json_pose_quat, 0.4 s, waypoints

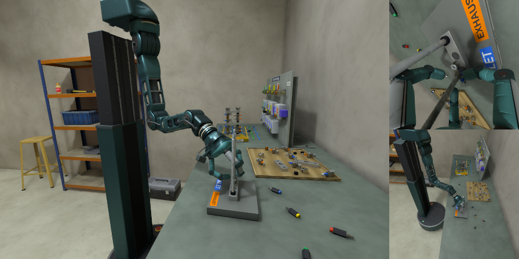R 524 -191 68, 53 6 -85, -55 78 -29, 38, tips 0 -28 137, 23 13 137, -24 14 137. Base. Camera 614 -756 342, -37 91 -20, 93 37 -3
{"arm": {"position": [0.524, -0.191, 0.068], "rotation": [0.268, -0.324, 0.905, -0.062], "gripper": 0.038, "thumb": [0.000, -0.028, 0.137], "index": [0.023, 0.013, 0.137], "middle": [-0.024, 0.014, 0.137]}, "base": [0.000, 0.000, 0.000]}

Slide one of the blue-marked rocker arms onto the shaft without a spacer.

{"arm": {"position": [0.523, -0.192, 0.174], "rotation": [0.120, -0.334, 0.934, -0.031], "thumb": [0.000, -0.027, 0.137], "middle": [-0.024, 0.013, 0.136]}}
